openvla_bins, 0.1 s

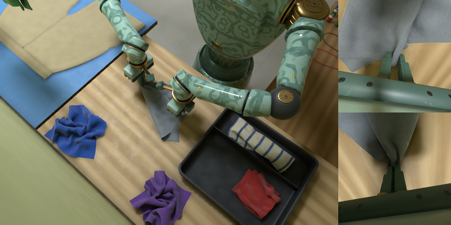R -112 -129 1059, -1 42 91, -68 67 -31, 3. L 44 -2 1003, 0 41 91, 65 -69 31, 14. Base. Camera 933, 1 -41 -91

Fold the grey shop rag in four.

128 128 128 128 128 128 22 128 128 128 128 128 128 33 128 128 128
